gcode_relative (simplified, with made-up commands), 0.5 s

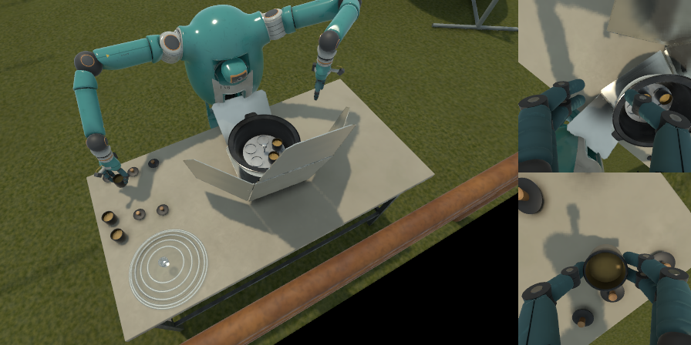R 385 -619 80, 12 -6 -99, -56 -83 -2, 43, tips 0 -30 145, 12 31 146, -12 30 146. L 386 312 333, 0 0 -100, 82 -58 -1, 51, tips 0 35 146, 12 -33 147, -12 -34 147. Base. Camera 1190 -216 1185, -50 16 -85, 31 95 0

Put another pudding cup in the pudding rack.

T1 G91 G1 X19.1 Y117.8 Z75.5 A-0.2 B0.3 C8.7 S28.4
T2 G91 G1 X0.0 Y0.0 Z0.0 A0.0 B0.0 C0.0 S51.7
